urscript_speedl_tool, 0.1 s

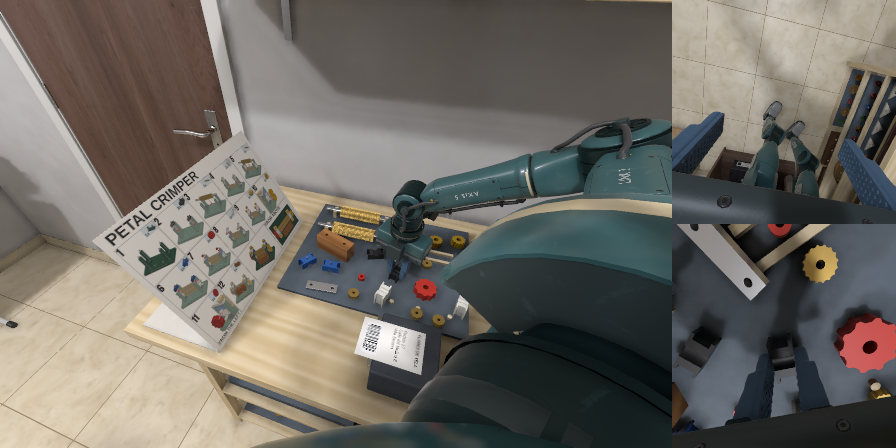R 146 556 471, -1 100 0, 79 1 -61, 21. L -466 289 -59, 0 100 0, 32 0 95, 110. Base. Head -42 41. Camera 587, 0 66 75, 100 0 0

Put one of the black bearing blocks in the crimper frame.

speedl(in_tool([0.032, 0.025, -0.130, 0.00, -0.01, -0.05]), a=5) # right
rq_move(255) # right
speedl(in_tool([0.000, 0.000, 0.000, 0.00, 0.00, 0.00]), a=5) # left
rq_move(0) # left
set_base([0.000, 0.000, 0.00])
set_head([0.00, 0.00])
